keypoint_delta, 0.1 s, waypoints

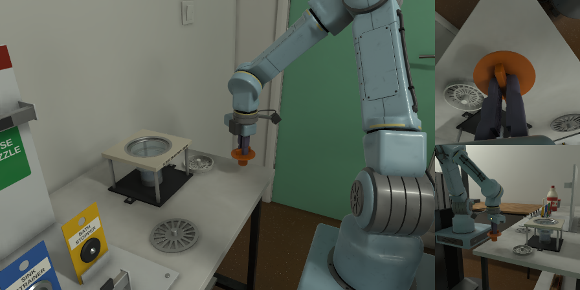R 76 424 810, -1 100 -1, 52 0 -86, 7. Camera 508, 0 45 89, 100 0 0

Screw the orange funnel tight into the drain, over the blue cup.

R473438496499501490504501511
